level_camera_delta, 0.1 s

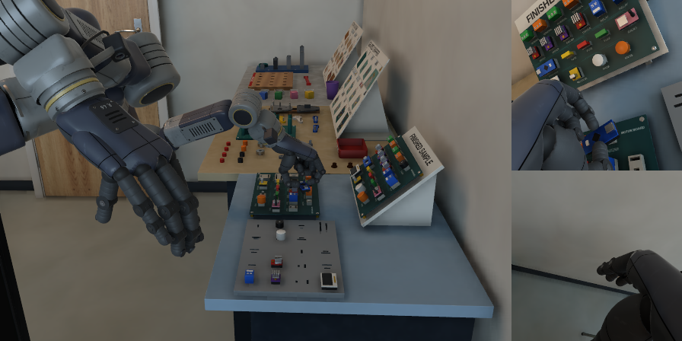R -124 257 486, 0 100 0, 90 0 -45, 96, tips 15 -12 123, 21 106 124, 4 106 125, -13 107 122, -28 104 102. L 100 497 1104, 8 100 1, -97 8 -22, 6, tips 18 -31 107, 19 -61 109, 6 -43 69, -10 -41 61, -21 -40 56. Base. Camera 1355, -1 38 93, 100 3 0

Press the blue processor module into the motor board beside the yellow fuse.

R500500500 L488499536500467500494t500498498i501505497m500500501r500500501l500500500
